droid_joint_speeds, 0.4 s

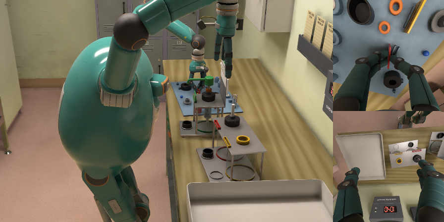R joints 4 139 33 86 139 -107 -67, 342 -352 450, 0 0 -100, 0 100 0, 126, tips 0 -75 146, 12 74 147, -12 74 147. L joints 77 103 -88 114 -85 62 -128, 359 452 42, 1 -1 -100, -91 -42 -1, 1, tips 0 11 146, 12 -7 148, -12 -8 147. Torso joints 471. Base. Camera 128 -1537 868, 3 90 -43, 100 -4 0

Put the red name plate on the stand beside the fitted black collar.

[0.00, 0.00, 0.00, 0.00, 0.00, 0.00, 0.00, 0.00, 0.000, 0.000, 0.000, 0.000, 0.000, 0.000, 0.000, 0.000, 0.000, 0.07, 0.08, 0.08, 0.05, 0.08, 0.14, -0.01, 1.00, 0.000, -0.016, -0.005, 0.000, 0.009, -0.004, 0.000, 0.012, -0.004, 0.000, 0.000, 0.000, 0.000]
